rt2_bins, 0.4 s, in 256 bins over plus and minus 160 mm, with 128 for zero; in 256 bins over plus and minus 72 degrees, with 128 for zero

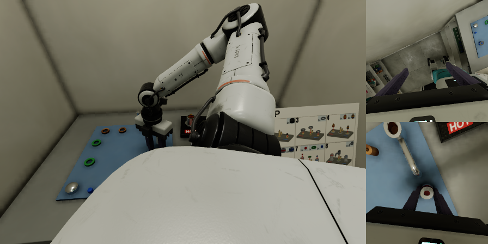R 267 -498 908, 1 0 -100, -94 33 0, 43. L 316 198 1378, 0 0 -100, 0 -100 0, 128. Base. Head -79 37. Camera 86 -86 1390, 15 -79 -60, -98 -18 0

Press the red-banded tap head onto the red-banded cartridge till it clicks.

0 128 128 138 128 128 128 190 128 128 128 128 128 128 0 128 128 128 128 128
